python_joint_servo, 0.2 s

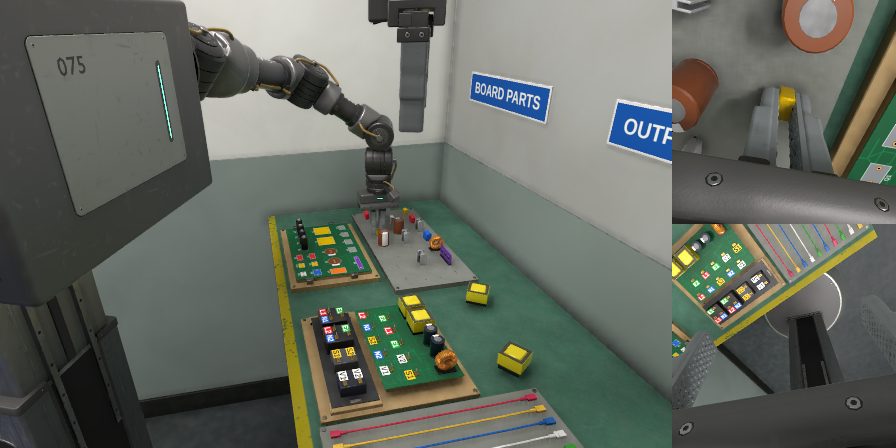R joints 151 -7 -132 96 -30 55 -159, 457 10 488, 0 0 -100, 0 -100 0, 110. L joints 51 76 -87 67 -54 4 -165, 343 694 21, -1 0 -100, -92 -39 1, 10. Torso joints 839. Base. Camera 473 -439 564, -20 89 -42, 98 20 -3
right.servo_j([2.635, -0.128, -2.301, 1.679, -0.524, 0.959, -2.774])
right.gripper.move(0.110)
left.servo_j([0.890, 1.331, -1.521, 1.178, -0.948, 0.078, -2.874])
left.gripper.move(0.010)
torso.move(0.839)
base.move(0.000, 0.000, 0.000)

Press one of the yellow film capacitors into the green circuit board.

right.servo_j([2.646, -0.105, -2.295, 1.714, -0.522, 0.941, -2.770])
left.servo_j([0.897, 1.430, -1.495, 1.389, -0.965, 0.006, -2.784])
left.gripper.move(0.000)
torso.move(0.840)
